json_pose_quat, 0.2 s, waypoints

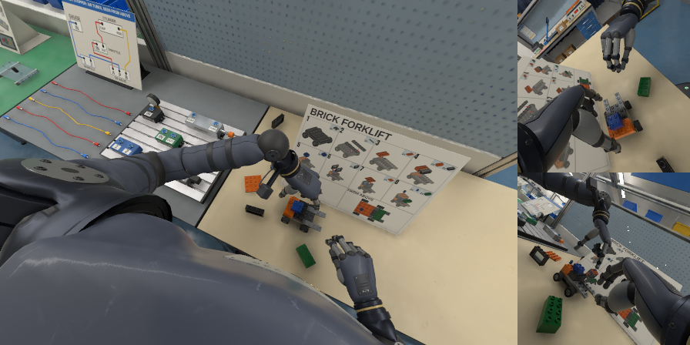R 265 -121 906, 55 38 -75, 61 43 66, 16, tips 15 31 124, 24 63 125, 6 63 126, -9 40 66, -21 39 60. L 347 6 923, -4 0 -100, -6 100 1, 65, tips 15 7 124, 15 -101 125, 6 -44 75, -10 -40 66, -21 -39 60. Base. Head 25 62. Camera 109 27 1493, 42 20 -88, 42 -91 0
{"right": {"position": [0.265, -0.121, 0.906], "rotation": [0.167, 0.432, 0.829, 0.314], "gripper": 0.016, "thumb": [0.015, 0.031, 0.124], "index": [0.024, 0.063, 0.125], "middle": [0.006, 0.063, 0.126], "ring": [-0.009, 0.040, 0.066], "little": [-0.021, 0.039, 0.060]}, "left": {"position": [0.347, 0.006, 0.923], "rotation": [0.021, 0.032, -0.999, -0.003], "gripper": 0.065, "thumb": [0.015, 0.007, 0.124], "index": [0.015, -0.101, 0.125], "middle": [0.006, -0.044, 0.075], "ring": [-0.010, -0.040, 0.066], "little": [-0.021, -0.039, 0.060]}, "base": [0.000, 0.000, 0.000], "head": [0.436, 1.083]}

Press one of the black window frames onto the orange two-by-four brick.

{"right": {"position": [0.265, -0.120, 0.906], "thumb": [0.015, 0.031, 0.125], "index": [0.024, 0.062, 0.125]}, "left": {"position": [0.335, 0.032, 0.923], "rotation": [0.021, 0.039, -0.999, -0.003], "gripper": 0.057, "thumb": [0.015, 0.002, 0.125], "index": [0.015, -0.095, 0.126], "middle": [0.006, -0.044, 0.074], "ring": [-0.010, -0.040, 0.065], "little": [-0.021, -0.039, 0.059]}, "head": [0.434, 1.082]}
